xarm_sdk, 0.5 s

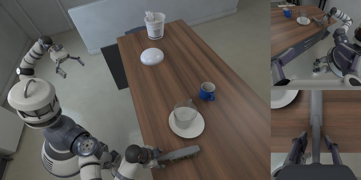R 160 -512 59, 29 -29 -91, -71 -71 0, 55. L 296 75 330, -12 -81 -58, -97 -2 23, 120. Camera 40 -602 826, 44 44 -78, 52 -83 -17
right.set_servo_cartesian([160.3, -512.4, 58.7, -179.9, -24.0, -45.1])
right.set_gripper_position(391)
left.set_servo_cartesian([296.2, 75.3, 330.5, 158.1, -51.5, -71.4])
left.set_gripper_position(850)

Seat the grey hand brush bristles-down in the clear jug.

right.set_servo_cartesian([164.7, -516.8, 45.2, -179.9, -24.0, -45.2])
right.set_gripper_position(108)
left.set_servo_cartesian([296.2, 75.2, 330.5, 158.1, -51.5, -71.5])
